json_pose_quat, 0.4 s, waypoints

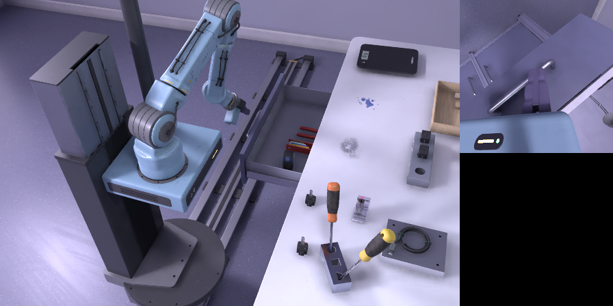R 185 442 72, 44 47 -77, 0 85 53, 0. Base. Camera 719 -892 1253, -30 65 -70, 93 36 -7
{"arm": {"position": [0.185, 0.442, 0.072], "rotation": [0.215, 0.063, 0.938, 0.267], "gripper": 0.000}, "base": [0.000, 0.000, 0.000]}

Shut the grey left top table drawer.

{"arm": {"position": [0.209, 0.441, 0.043]}}
